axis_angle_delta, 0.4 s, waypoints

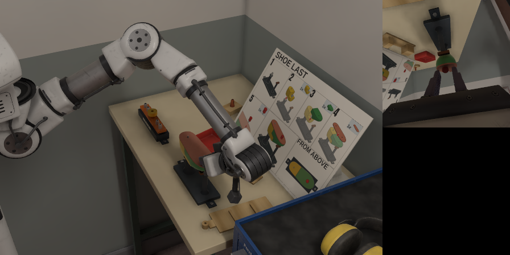R 632 -240 147, 14 82 -56, -99 16 0, 28. Base. Camera 43 -969 930, 48 65 -59, 81 -59 -1

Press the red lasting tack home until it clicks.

position: 0.0 0.4 -0.5; rotation: -0.99 -0.12 -0.02 0.7; gripper: 0.0
base: 0.0 0.0 0.0
